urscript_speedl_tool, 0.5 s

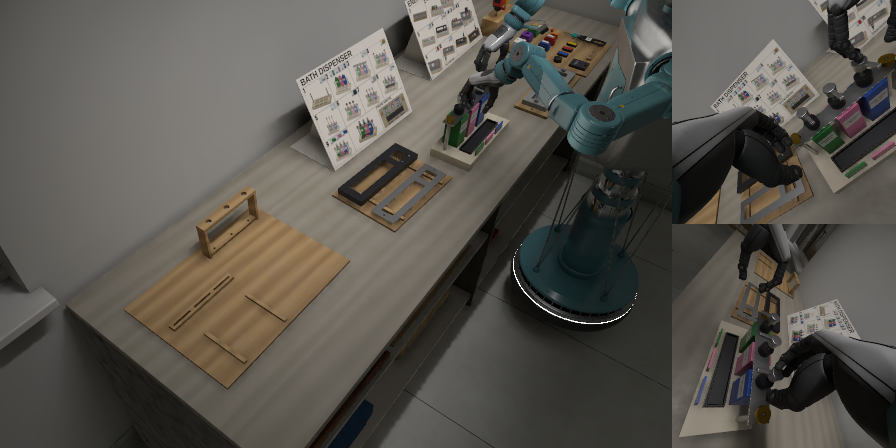R 487 922 1577, 0 100 0, -92 0 -40, 31, tips 15 24 125, 24 70 126, 6 70 126. L 411 918 1368, 0 100 0, 81 0 -58, 31, tips 15 -24 125, 24 -70 125, 6 -70 125. Base. Camera 1139, 0 72 70, 100 -1 0

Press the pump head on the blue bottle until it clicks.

speedl(in_tool([0.001, 0.000, 0.023, 0.00, 0.00, 0.00]), a=5) # right
rq_move(173) # right
set_thumb([0.000, 0.000, 0.000]) # right
set_index([0.000, 0.000, 0.000]) # right
set_middle([0.000, 0.000, 0.000]) # right
speedl(in_tool([0.000, 0.000, 0.000, 0.00, 0.00, 0.00]), a=5) # left
rq_move(172) # left
set_thumb([0.000, 0.000, 0.000]) # left
set_index([0.000, 0.000, 0.000]) # left
set_middle([0.000, 0.000, 0.000]) # left
set_base([0.000, 0.000, 0.000])
